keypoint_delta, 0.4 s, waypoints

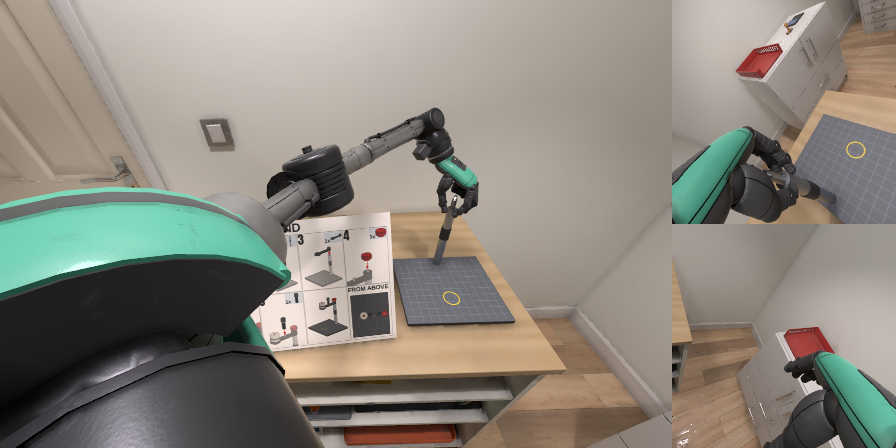R 470 204 -96, 0 100 0, 78 0 62, 96, tips 15 -12 123, 21 106 124, 4 106 125, -13 107 122, -28 104 102. L 278 378 531, -2 100 0, -88 -2 47, 13, tips 16 -34 124, 24 -59 125, 6 -64 124, -10 -42 56, -22 -41 51. Base. Head 52 36. Camera 592, -3 61 79, 100 4 0

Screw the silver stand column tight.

R500500501 L500500502512500492489500504t498485494i498508497m500506497r499500500l501500500 B500500500
